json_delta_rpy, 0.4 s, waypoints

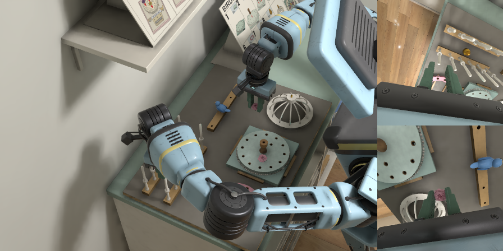R 490 -76 893, 0 0 -100, 100 -9 0, 22. L 587 318 978, -1 1 -100, 17 -99 -1, 24. Base. Camera 41 997 2196, 35 -53 -77, -87 -49 -6

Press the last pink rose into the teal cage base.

{"right": {"position": {"x": -71.5, "y": 67.1, "z": 0.5}, "rotation": {"roll": 0.1, "pitch": 0.3, "yaw": 0.0}, "grip": 0.00}, "left": {"position": {"x": 0.0, "y": 0.0, "z": -0.3}, "rotation": {"roll": 0.0, "pitch": -0.1, "yaw": 0.0}}}
